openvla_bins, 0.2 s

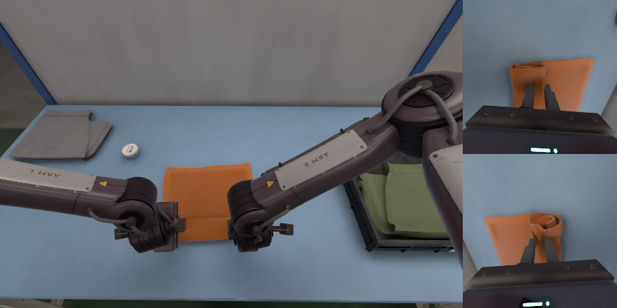R 33 194 645, -3 22 98, 4 98 -21, 19. L -159 194 645, -2 21 98, -4 -98 21, 18. Base. Head 0 49. Camera 647, 0 -66 -75

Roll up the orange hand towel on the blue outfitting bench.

127 131 128 131 128 128 37 128 130 127 131 128 128 36 128 128 128 128 128
